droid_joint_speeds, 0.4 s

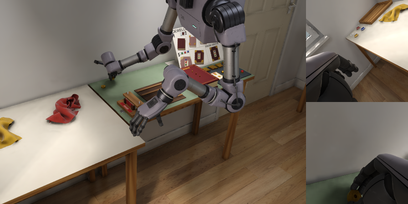R joints 0 17 68 -19 -89 129, 309 -534 39, 3 -11 -99, -59 -80 7, 19, tips 15 28 124, 22 61 126, 5 62 125, -11 40 63, -27 38 57. L joints -14 9 138 6 -87 6, 370 291 272, 0 0 -100, -100 0 0, 96, tips 15 12 123, 26 -105 124, 5 -106 125, -16 -106 122, -40 -102 103. Torso joints 712. Base. Camera 716 1214 1039, -31 -78 -55, -94 34 4

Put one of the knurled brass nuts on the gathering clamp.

[-0.47, -0.10, 0.59, -0.35, 0.45, -0.92, 0.95, 0.000, 0.002, -0.001, 0.000, 0.000, 0.000, 0.000, -0.003, -0.002, 0.000, 0.001, -0.008, 0.000, 0.001, -0.005, 0.00, 0.00, 0.00, 0.00, 0.00, 0.00, 0.00, 0.000, 0.000, 0.000, 0.000, 0.000, 0.000, 0.000, 0.000, 0.000, 0.000, 0.000, 0.000, 0.000, 0.000, 0.000, 0.000, 0.000, 0.000, 0.000]
